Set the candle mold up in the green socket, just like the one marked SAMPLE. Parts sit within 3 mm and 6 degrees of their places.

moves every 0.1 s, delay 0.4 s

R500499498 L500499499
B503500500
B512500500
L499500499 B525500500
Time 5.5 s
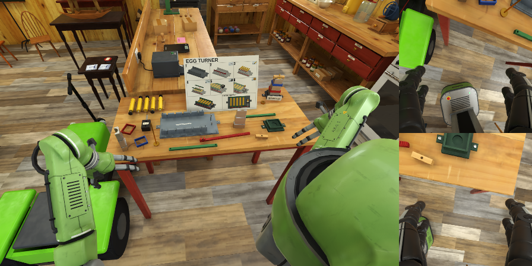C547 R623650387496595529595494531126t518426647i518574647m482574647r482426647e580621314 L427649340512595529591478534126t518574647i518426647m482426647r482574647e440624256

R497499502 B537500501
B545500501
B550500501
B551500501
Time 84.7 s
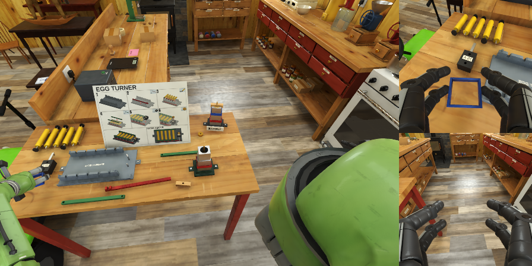C547 R639651371495542591600500505069t518457646i518543646m482543646r482458646e573640282 L345657344466565568590501544049t518532646i518468647m482465647r482535647e420621247

L550470507500505499500
L553475508500505500500m500511499
L554482508500505500500r500489498
L556489508500504499500
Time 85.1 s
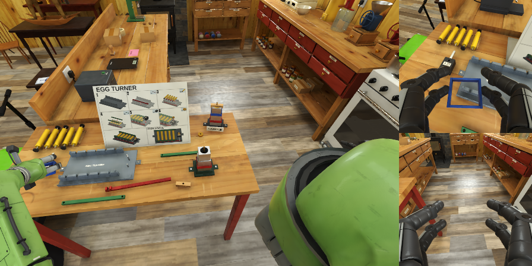C547 R639651371495542591600500506069t518457646i518543646m482543646r482458646e573639282 L363642347470564570592501539049t518532646i518468647m482465646r482535647e428622245

L557493509500504499500m500512498
L557497508500504499500r500488498
L558498508500505500500m500513498
L558499508500505500500
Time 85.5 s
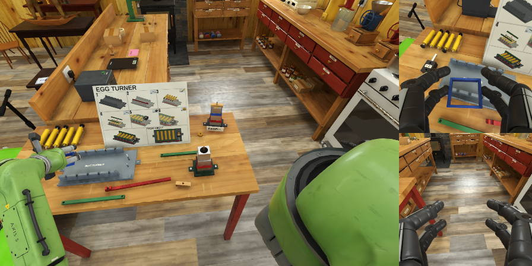C547 R638651371495542591600500506069t518457646i518543646m482543646r482458646e573640282 L385633350474564572594501534049t518532646i518468647m482465647r482534647e436620243

L557499508500505500500m500514498r500487498
L557500508500504499500m500514497
L557499508500504499500
L557499508500504499500m500514497r500486497
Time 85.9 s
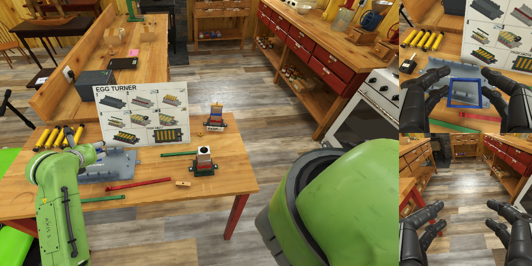C547 R638651371495542591600500506069t518457646i518543646m482543646r482458646e573640282 L409632354478564573596501528049t518532646i518468647m482465647r482534647e444621241

L557499508500504500500m500514497
L557499508501504500500m500515497r500485497
L557499508501504500500
L557499508500504499500r500484497
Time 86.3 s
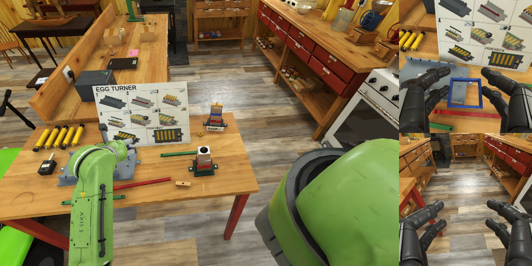C547 R638651371495542591600500506069t518457646i518543646m482543646r482458646e573640282 L432632358482565574597500523049t518532646i518468647m482466647r482535647e450621240

L557499508500504499500m500516497
L557499507
L557499507500503500500r500483497
L557499508500503500500
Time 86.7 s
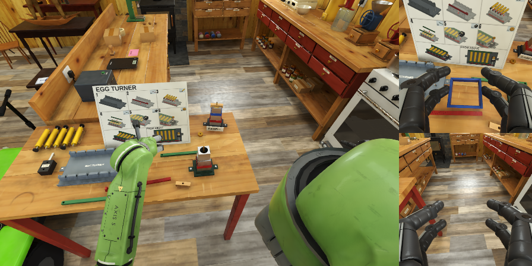C547 R638651371495542591600500506069t518457646i518543646m482543646r482458646e573640282 L456632362486564575598501518049t518532646i518468647m482466647r482535647e455620243

L557499508m500517496
L556499507500502499500r500482496
L552501506
L538509504501502499500
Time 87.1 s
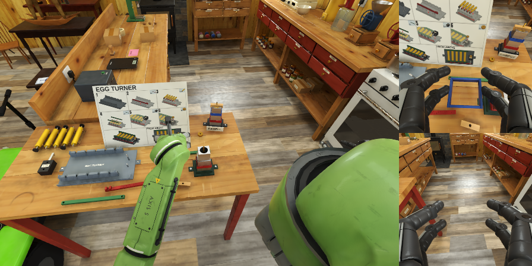C547 R638651371495542591600500505069t518457646i518543646m482543646r482458646e573640282 L480632366488565576599501514049t518532646i518468647m482466647r482534647e463618248

L522518502m500518496r500481496
L508521500
L501517499
L499510498r500480496
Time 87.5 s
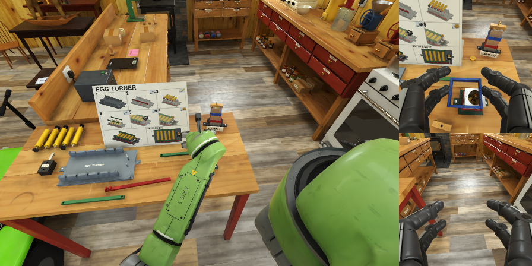C547 R638651371495542591600500505069t518457646i518543646m482543646r482458646e572640282 L502633369490565576599500513049t518532646i518468647m482466647r482534647e472614255

Lm500519496
hold
Lr500479495
hold
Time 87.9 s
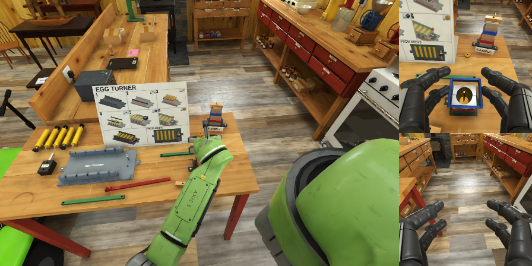C547 R638651371495542591600500506069t518457646i518543646m482543646r482458646e572640282 L506641370491564576599500512049t518532646i518468647m482466647r482534647e474616256

Lm500520495
Lr500478495
hold
hold
L499500498497500500500m500521495
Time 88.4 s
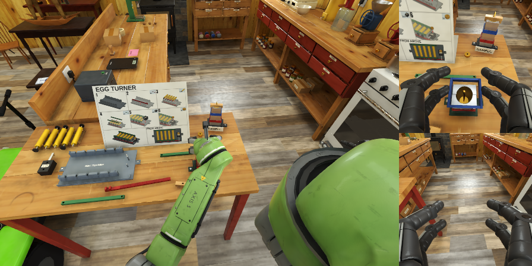C547 R638651371495542591600500506069t518457646i518543646m482543646r482458646e572640282 L506641370491564576599500511049t518532646i518468647m482466647r482534647e474616256

L499502498495500500500r500477494
L499504498496499500500
L499507499
L499512499m500522495
L499516499r500476494
L499519498500500499500
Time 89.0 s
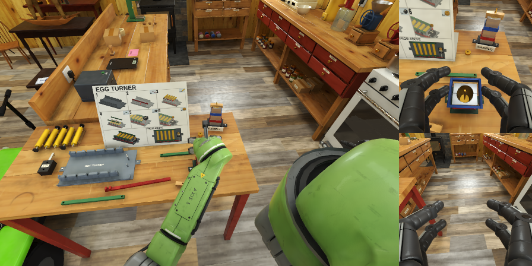C547 R638651371495542591600500506069t518457646i518543646m482543646r482458646e572640282 L506642370491567573599500512049t518532646i518468647m482466647r482534647e474615257

L499519498m500523494
L499516498
L500511499r500475494
hold
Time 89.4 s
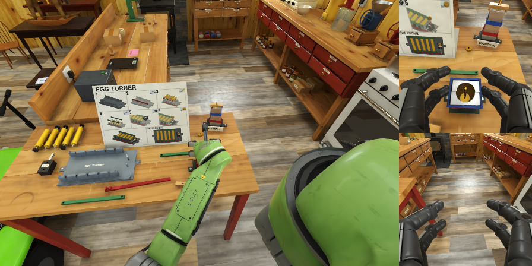C547 R638651371495542591600500506069t518457646i518543646m482543646r482458646e572640282 L506647370491568573599500512049t518532646i518468647m482466647r482534647e475616257

L500501498r500475493
Lm500524494
hold
Lt500503500i500497500m500521495r500478494
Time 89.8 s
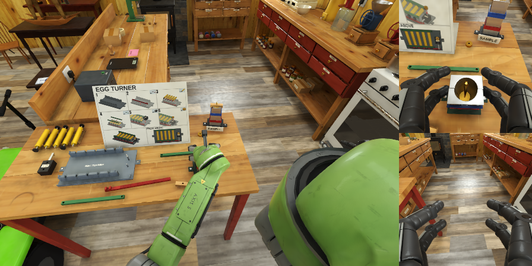C547 R638651371495542591600500506069t518457646i518543646m482543646r482458646e572640282 L506654370491568573599500512049t518532646i518468647m482466647r482534647e474618256

Lt500509500i500491500m500515496r500484496
Lt500509500i500491500m500513497r500486496
Lm500511497r500487497
Lm500510497r500489497
Lm500509498r500491498
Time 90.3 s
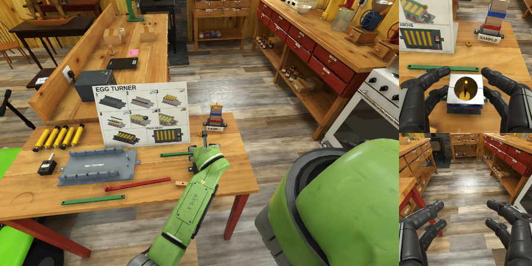C547 R638651371495542591600500506069t518457646i518543646m482543646r482458646e572640282 L506654369491568573599500512050t518533646i518467647m482466647r482534647e474618256

Lm500508498r500492498
Lm500507499r500494498
Lm500505499r500495499
Lm500504500r500496499
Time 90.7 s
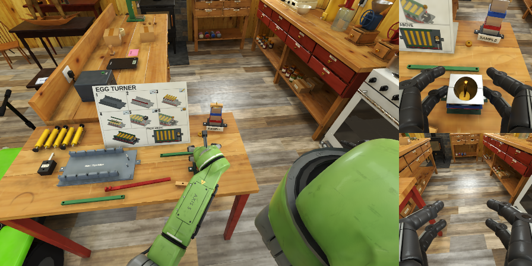C547 R638651371495542591600500506069t518457646i518543646m482543646r482458646e572640282 L506654369491568573599500512067t518542646i518459647m482465646r482534646e474618256

Lm500502500r500497500
Lm500501500r500499500
Lm500501500r500500501
Lm500499500r500501500
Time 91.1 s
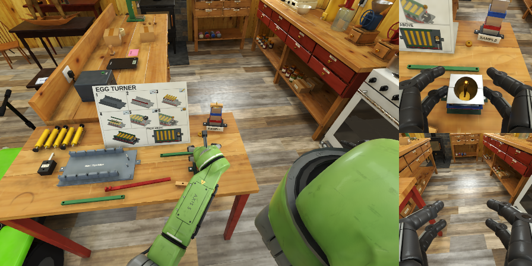C547 R638651371495542591600500506069t518457646i518543646m482543646r482458646e572640282 L506654369491568573599500512068t518542646i518458647m482465646r482535646e474618256

Lm500498500r500502500
Lm500497500r500503500
Lm500496500r500504500
Lm500496501r500504501
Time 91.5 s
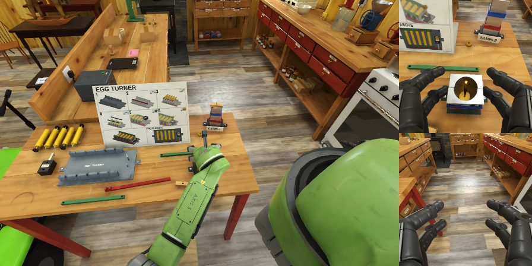C547 R638651371495542591600500506069t518457646i518543646m482543646r482458646e572640282 L506654369491568573599500512068t518542646i518458647m482464646r482536646e474618256

Lr500503500
Lm500498500r500502500
hold
hold
hold
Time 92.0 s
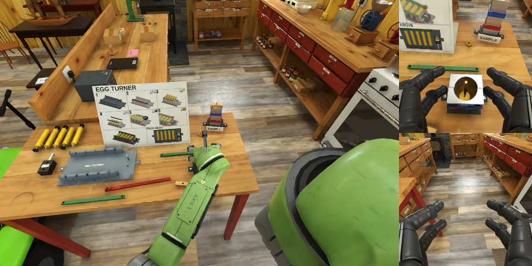C547 R638651371495542591600500506069t518457646i518543646m482543646r482458646e572640282 L506654369491568573599500512068t518542646i518458647m482459647r482541647e474618256

hold
L500495492t500503500i500496500m500497500r500503500
L502490483
L506487473500501500500i500497500r500503500
L508488467500503500500t500502500i500498500m500498500r500503500
L499500463501506501500t500502500i500498500m500498500
L486515462502508501500m500498500
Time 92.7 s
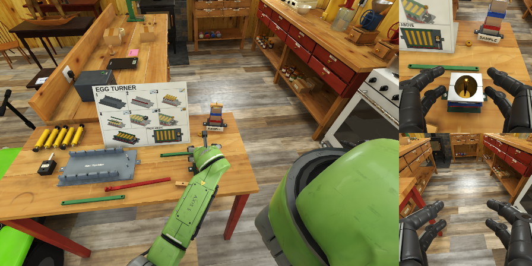C547 R638651371495542591600500506069t518457646i518543646m482543646r482458646e572640282 L506653368491568573599499512071t518543646i518457647m482457646r482543646e474619255

L470526468503509500500
L459529476502509500500
L455527484502507500500
L459523490502506500500
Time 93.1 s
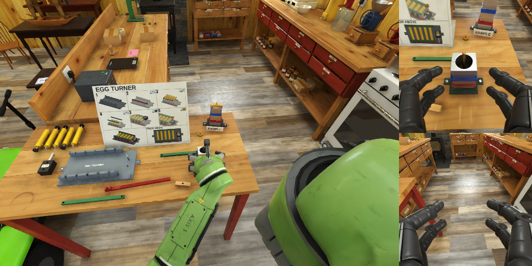C547 R638651371495542591600500506069t518457646i518543646m482543646r482458646e572640282 L507651355495567574600500506076t518546646i518454647m482455646r482546646e470621246

L469517494
L479511497501502501500
L490506498
hold
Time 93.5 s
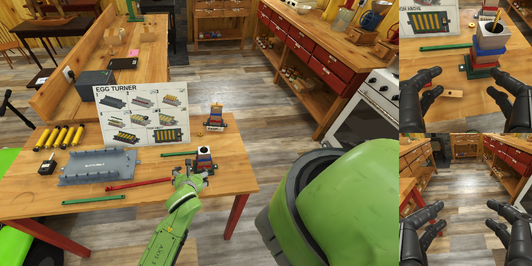C547 R638651371495542591600500506069t518457646i518543646m482543646r482458646e573640282 L492662346504565576600499495077t518546646i518453647m482454646r482546646e459629230

L499500499500500500500
L499499499
hold
L499500499
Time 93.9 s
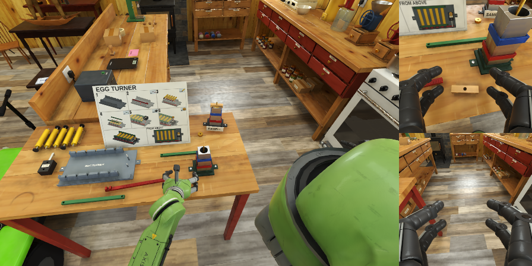C547 R638651371495542591600500506069t518457646i518543646m482543646r482458646e573640282 L485666345506564576600500492077t518546646i518453647m482454646r482546646e455631224

L500506501
L500512503
L500517504
L499519505
L499518504
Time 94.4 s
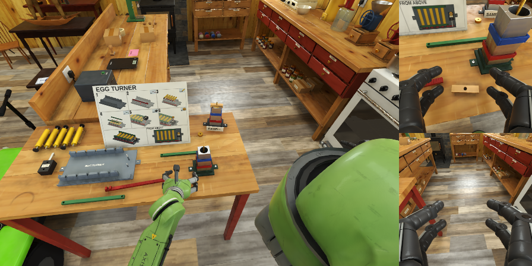C547 R638651371495542591600500506069t518457646i518543646m482543646r482458646e573640282 L485666345506564576600500492077t518546646i518453647m482454646r482546646e455631224

L499513503
L500507500
hold
L500499499
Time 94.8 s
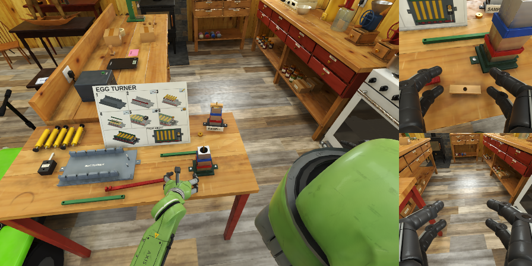C547 R638651371495542591600500506069t518457646i518543646m482543646r482458646e573640282 L485672347506564576600500492077t518546646i518453647m482454646r482546646e456632226

Lt500497500i500502500m500503500r500497500
Lt500491500i500508500m500509500r500491500
Lt500488500i500512500m500512500r500488500
Lt500496500i500506500m500506500r500494500
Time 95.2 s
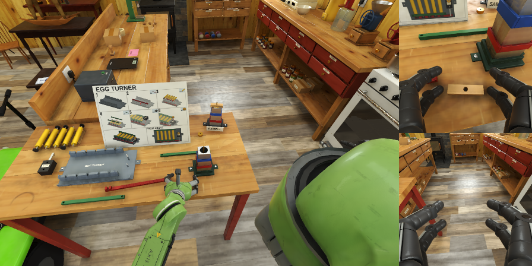C547 R638651371495542591600500506069t518457646i518543646m482543646r482458646e573640282 L485676348506564576600500492077t518546646i518453647m482454646r482546646e456633227

Lt500485498i500523496m500523496r500477496
Lt500474493i500537488m500538488r500462488
Lt500472491i500538485m500543484r500457484
Lt500511502i500485503m500502500r500498500
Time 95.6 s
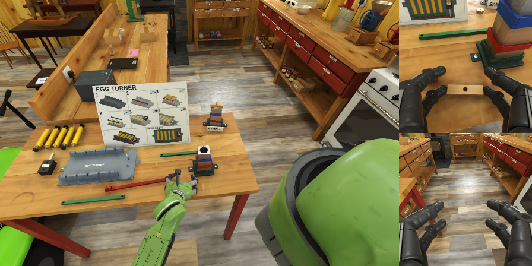C547 R638651371495542591600500506069t518457646i518543646m482543646r482458646e573640282 L485676348506564576600500492059t518537647i518462647m482462646r482538647e456633227

Li500471509
Lm500503500r500497500
hold
Lm500505500r500495500
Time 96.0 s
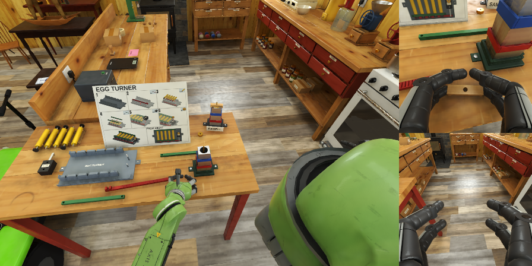C547 R638651371495542591600500506069t518457646i518543646m482543646r482458646e573640282 L485676348506564576600500492000t518511640i518497636m482464646r482536646e456633227

Lm500506500r500494500
hold
Lm500507499r500493499
hold
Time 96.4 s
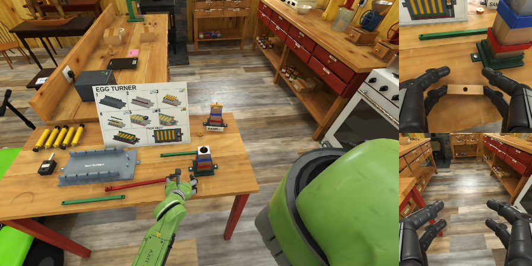C547 R638651371495542591600500506069t518457646i518543646m482543646r482458646e573640282 L485676348506564576600500492052t518534646i518466646m482463647r482537647e456633227

Lm500508499r500492499
hold
Lm500509499r500491499
hold
L500500500m500510499r500490499
Lr500490498
Lm500511498r500489498
hold
L499500499m500512498r500489498
L499496499r500488498
L499489499m500513498
L503479500r500487498
L508470502500498500500
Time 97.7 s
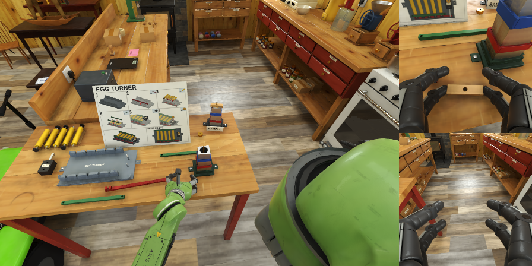C547 R638651371495542591600500506069t518457646i518543646m482543646r482458646e573640282 L485676348506564576600500492052t518534646i518466646m482463647r482537647e456633227

L515462504500496500500m500514498r500486498
L521457506500495500500
L525455508500495500500m500515498
L526455509500494500500r500485497
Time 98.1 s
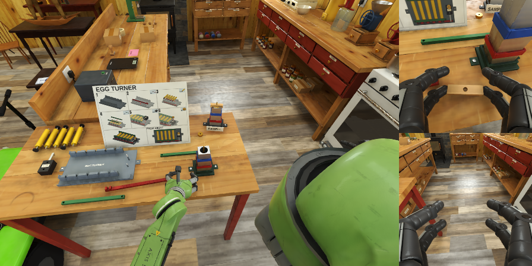C547 R638651371495542591600500506069t518457646i518543646m482543646r482458646e573640282 L486671348506564576600500492052t518534646i518466646m482463647r482537647e456632227

L527456512500494500500m500516497
L528459516500494500500r500484497
L529462521500494500500
L530466526499494500500m500517497r500484497
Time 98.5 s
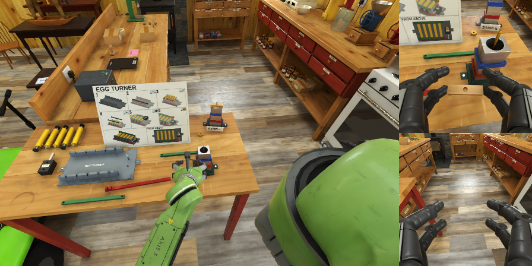C547 R638651371495542591600500506069t518457646i518543646m482543646r482458646e573640282 L494653351501564577600500499052t518534646i518466646m482464647r482537647e460628233

L519476528500496499500r500483497
L499490527500498499500
L487504519500499500500m500518497
L488510509r500482497
